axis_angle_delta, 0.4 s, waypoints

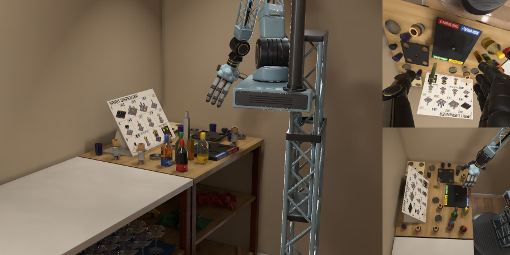R 375 -363 283, 36 -4 -93, 5 100 -2, 144, tips 0 -85 176, 30 83 179, 0 83 179, -30 83 179. Base. Camera -310 2367 827, 28 -93 -24, -96 -29 1

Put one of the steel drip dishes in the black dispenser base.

position: 5.1 4.3 -1.8; rotation: -0.26 0.55 0.79 7.5; gripper: 11.7; thumb: 0.0 1.2 -0.1; index: 0.0 -1.6 -0.1; middle: 0.0 -1.6 -0.1; ring: 0.0 -1.6 -0.1
base: 0.0 0.0 0.0
